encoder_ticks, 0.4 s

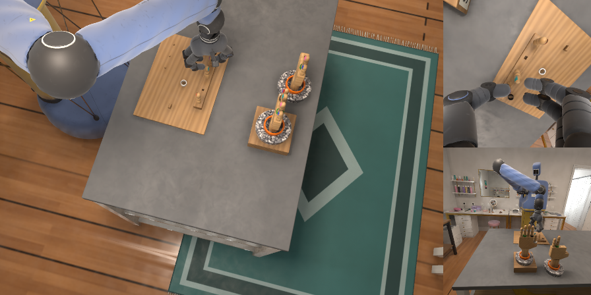R joints 111 33 -125 108 -62 14 -41, 721 -167 948, -6 4 -100, -92 -40 4, 23, tips 0 -24 159, 15 22 160, -15 22 160. Torso joints 728. Base. Camera 884 -808 2147, -5 29 -96, 98 20 1
3314,2420,629,3280,1346,2204,1586,23,0,-24,159,15,22,160,-15,22,160,728,0,0,2048

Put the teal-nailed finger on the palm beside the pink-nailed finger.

3293,2418,625,3273,1355,2187,1581,20,0,-21,159,15,20,160,-15,20,160,728,0,0,2048
